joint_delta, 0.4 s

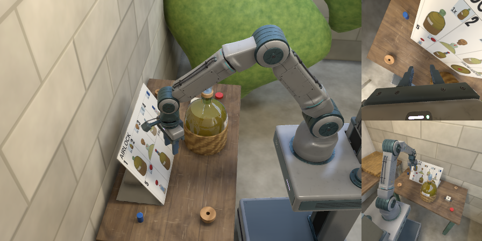R joints -3 32 -2 97 1 52 -30, 588 17 943, -1 0 -100, 52 -86 0, 43. Torso joints 501. Base. Camera 559 916 1952, -1 -72 -70, -100 3 -2

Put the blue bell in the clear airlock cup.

R446609530405477481493503 B500500500
